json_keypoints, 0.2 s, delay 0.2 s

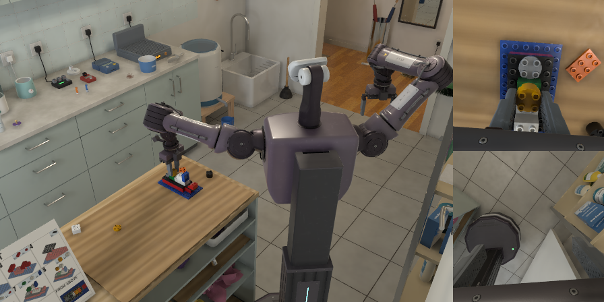R 422 -380 334, 0 0 -100, 0 -100 0, 110. L 407 501 80, 0 0 -100, 74 -67 0, 30. Base. Camera -1190 321 1270, 82 -3 -56, -5 -100 -2
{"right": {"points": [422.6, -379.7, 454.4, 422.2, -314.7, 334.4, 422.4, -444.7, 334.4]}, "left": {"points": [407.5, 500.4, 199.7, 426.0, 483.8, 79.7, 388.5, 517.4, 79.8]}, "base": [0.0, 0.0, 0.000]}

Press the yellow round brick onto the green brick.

{"right": {"points": [421.7, -379.5, 455.2, 421.4, -314.5, 335.2, 421.6, -444.5, 335.2]}, "left": {"points": [407.1, 501.3, 199.5, 429.6, 480.5, 79.5, 383.9, 521.5, 79.5]}, "base": [0.1, -0.1, 0.000]}
